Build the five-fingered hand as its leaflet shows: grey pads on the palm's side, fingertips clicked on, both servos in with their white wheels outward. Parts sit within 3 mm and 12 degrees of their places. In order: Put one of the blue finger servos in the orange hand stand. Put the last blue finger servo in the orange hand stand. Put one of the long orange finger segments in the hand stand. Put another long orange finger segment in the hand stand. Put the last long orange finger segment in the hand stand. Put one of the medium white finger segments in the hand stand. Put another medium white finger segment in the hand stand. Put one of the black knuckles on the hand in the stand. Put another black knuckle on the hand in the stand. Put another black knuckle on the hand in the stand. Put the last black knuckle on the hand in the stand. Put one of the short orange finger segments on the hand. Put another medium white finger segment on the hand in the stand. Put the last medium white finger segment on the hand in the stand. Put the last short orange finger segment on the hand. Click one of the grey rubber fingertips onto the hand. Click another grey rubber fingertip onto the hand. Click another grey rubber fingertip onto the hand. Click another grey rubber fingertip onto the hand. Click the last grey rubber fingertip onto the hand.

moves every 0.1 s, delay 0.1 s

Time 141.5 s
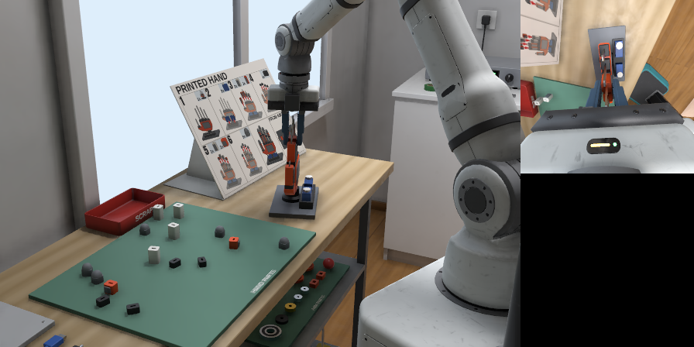C521 R511608586500600500599500488020e553506515

hold
R500501499499500499514
R500501499500500499509
R500501499500500500500
hold
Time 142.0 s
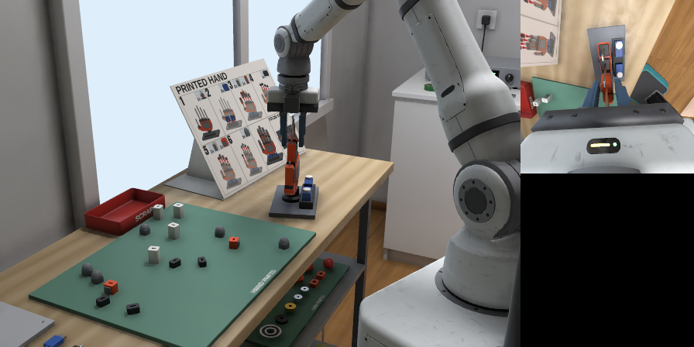C521 R511608586500600500599500488029e552506515

hold
hold
R500486500
R500472500
R501457500
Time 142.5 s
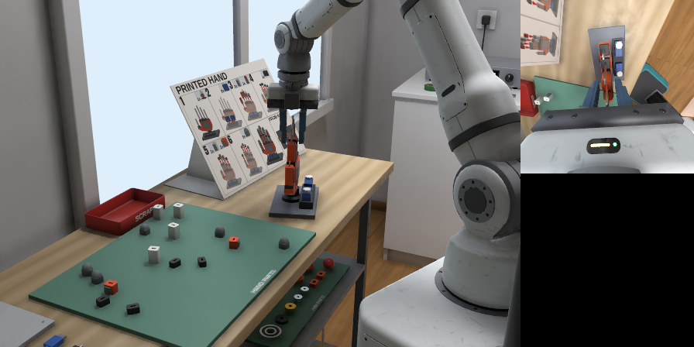C521 R511603586500600500599500488029e554504514

R497453499500501500500
R480467494500506500500
R461488489499512500506
R452508487499525499500
R453519487500536500500
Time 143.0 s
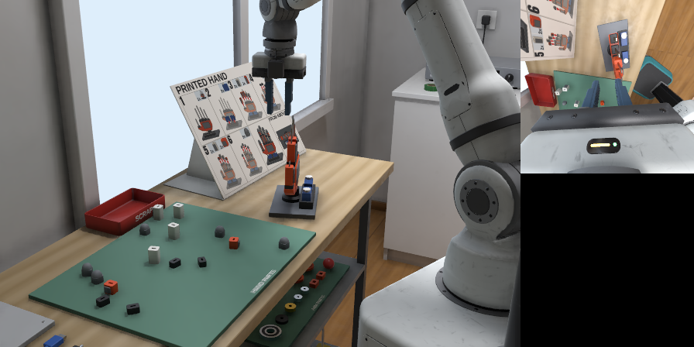C521 R497590582500600500595499468034e549504510

R455524487501542500500
R456526487500543500500
R457528488500543500500
R459529488500544500500
R460530488501544500500
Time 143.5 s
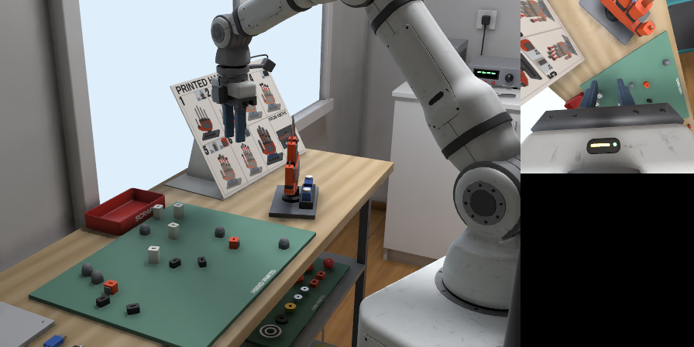C521 R474605575501600500544499410035e535514513

R461532488501543500500
R461533489500543501500
R463534489500542501500
R465535490500536500500
R468535491501527500500
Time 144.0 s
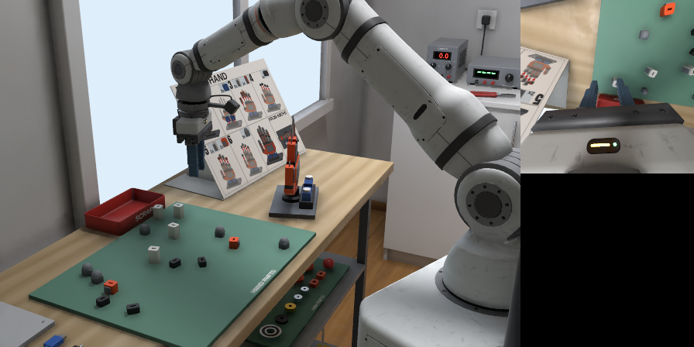C521 R453623569501600500470500405035e520528515

R478530493501516501500
R488522496500506501500
R495510498
R498503500
hold
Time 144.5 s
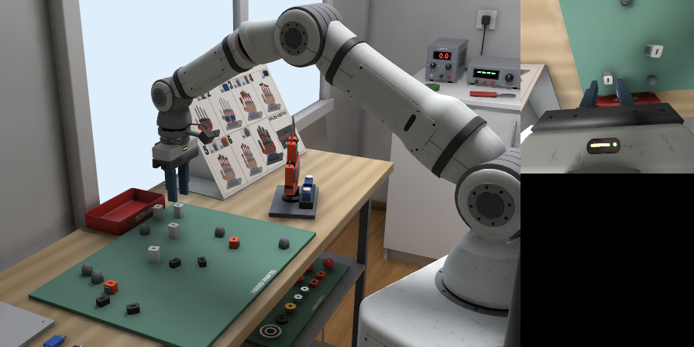C521 R447633567500600500456500410035e514536516

R501500500
R501501500
R500506500500501500500
R499512500500502500500
R499515500
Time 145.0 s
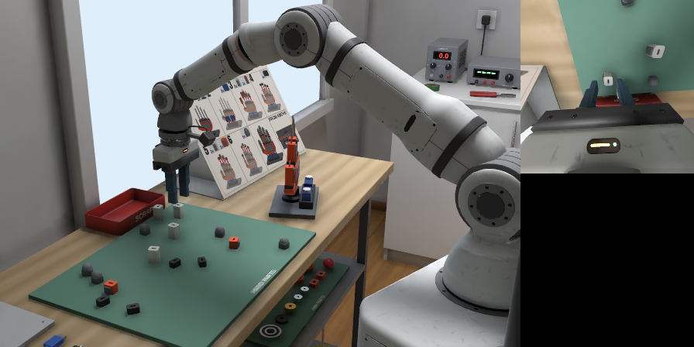C521 R447634567500600500456500410035e514536516

R500514500
R501510499
R500506500
R500502500
hold
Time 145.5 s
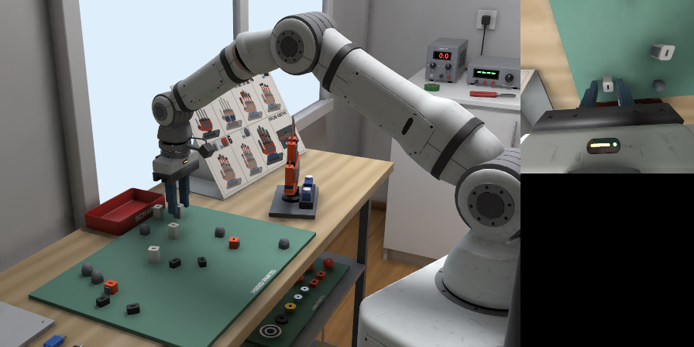C521 R446640567500600500455500411035e513539517

R500499500500500500465
hold
hold
hold
hold
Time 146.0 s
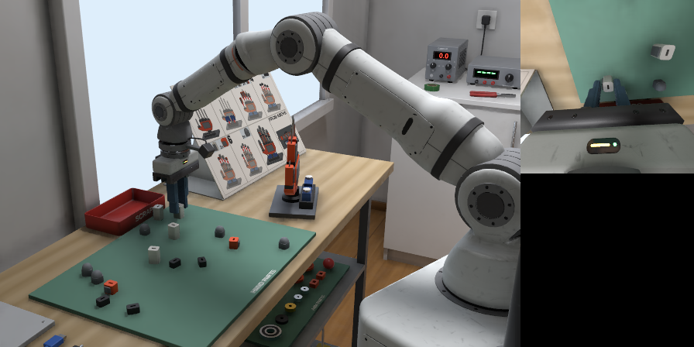C521 R446640567500600500455500411020e513539517

hold
hold
hold
R502488500
R505475501500501500500
R514464505500504500500
